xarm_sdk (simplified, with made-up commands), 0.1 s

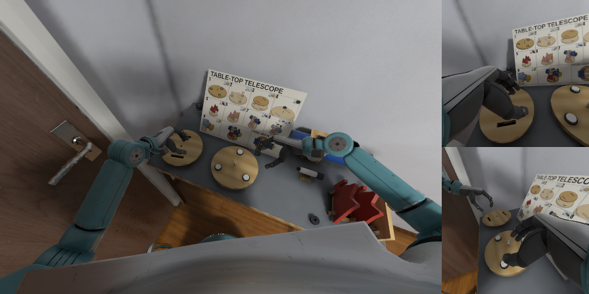R 388 -196 157, -24 66 -71, 94 34 0, 43, tips 15 18 124, 24 76 125, 6 76 125. L 497 89 143, 5 -53 -85, -99 8 -11, 42, tips 15 -18 125, 24 -76 126, 6 -76 125. Base. Camera 130 -9 654, 55 -7 -83, -13 -99 0
right.set_servo_cartesian([388.0, -195.9, 157.3, 179.9, -44.9, 109.9])
right.set_gripper_position(377)
right.move_thumb(15.2, 18.4, 124.2)
right.move_index(23.9, 75.7, 125.5)
right.move_middle(6.2, 76.1, 125.5)
left.set_servo_cartesian([496.7, 89.4, 143.4, -172.7, -31.2, -98.5])
left.set_gripper_position(376)
left.move_thumb(15.2, -18.2, 124.6)
left.move_index(23.9, -75.6, 125.6)
left.move_middle(5.9, -75.7, 125.2)
base.move(0.0, 0.0, 0.0)

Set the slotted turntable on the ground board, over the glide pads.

right.set_servo_cartesian([342.9, -235.2, 141.6, 180.2, -41.1, 109.6])
right.set_gripper_position(379)
right.move_thumb(15.3, 18.1, 124.2)
right.move_index(23.9, 75.7, 125.4)
right.move_middle(6.2, 76.2, 125.4)
left.set_servo_cartesian([494.4, 122.0, 117.1, -169.2, -18.4, -104.0])
left.set_gripper_position(382)
left.move_thumb(15.4, -18.1, 124.6)
left.move_index(23.8, -75.6, 125.6)
left.move_middle(5.9, -75.8, 125.2)
base.move(0.0, 0.1, 0.0)
